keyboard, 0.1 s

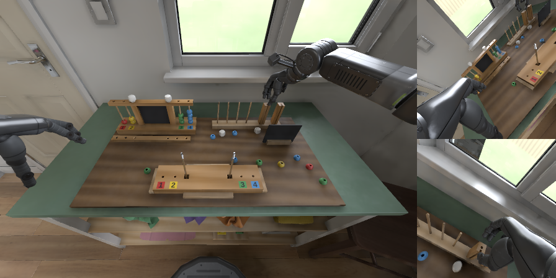R 246 327 539, -13 99 0, 0 0 100, 33, tips 15 23 124, 24 71 125, 6 71 125, -10 40 66, -21 39 60. L -333 265 196, 0 100 0, -26 0 -97, 96, tips 15 12 123, 21 -106 124, 4 -106 125, -13 -107 122, -28 -104 102. Base. Head 0 37. Camera 488, 0 72 69, 100 0 0

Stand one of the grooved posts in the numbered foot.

R> f8 x1
